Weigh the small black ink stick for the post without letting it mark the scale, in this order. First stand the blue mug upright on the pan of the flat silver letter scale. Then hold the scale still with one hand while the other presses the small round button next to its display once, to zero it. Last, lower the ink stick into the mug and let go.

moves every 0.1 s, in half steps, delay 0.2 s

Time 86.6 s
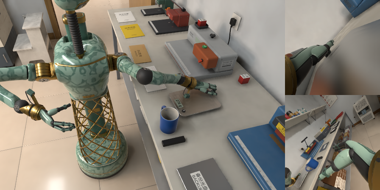C543 R431664388594507534533518407081t513490603i518589604m503590605e338642423 L584700456541591506410541486000t554420567i519433588m504430593e501648430

L456500500500492500500
L470500500
L483500501500498500500i500503499
hold
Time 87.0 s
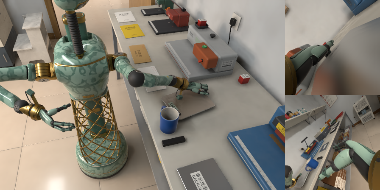C543 R431664388594507534533518407081t513490603i518589604m503590605e338642423 L575700456540591508411541480000t554420567i519433588m504430593e494647426

hold
L498498501i500502499
L501496502
L503490503e500500500
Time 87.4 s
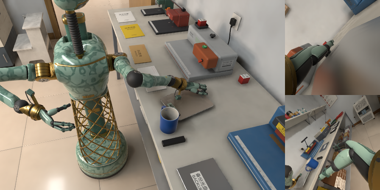C543 R431664388594507534533518407081t513490603i518589604m503590605e338642423 L575700456540591508411541480000t554420567i519433588m504430593e493647426

L506478504
L506464504
L499448503498500501500i500499501
L490438493497504503500i500498501
